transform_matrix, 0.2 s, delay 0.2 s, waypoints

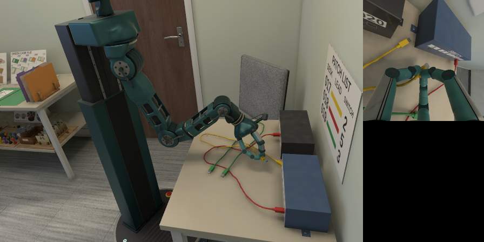R 541 158 72, 66 -24 -71, 3 -93 35, 3, tips 0 -15 151, 1 1 144, -12 7 150. Base. Camera 868 -619 744, -58 64 -50, 79 60 -14
matrix: 0.747 0.035 0.664 0.541 0.260 -0.934 -0.243 0.158 0.612 0.355 -0.707 0.072; gripper: 0.003; thumb: 0.000 -0.015 0.151; index: 0.001 0.001 0.144; middle: -0.012 0.007 0.150
base: 0.000 0.000 0.000

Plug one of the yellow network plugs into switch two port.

matrix: 0.568 0.424 0.705 0.550 0.550 -0.833 0.058 0.103 0.612 0.355 -0.707 0.070; gripper: 0.001; thumb: 0.000 0.003 0.141; index: -0.006 -0.004 0.139; middle: 0.009 -0.008 0.134
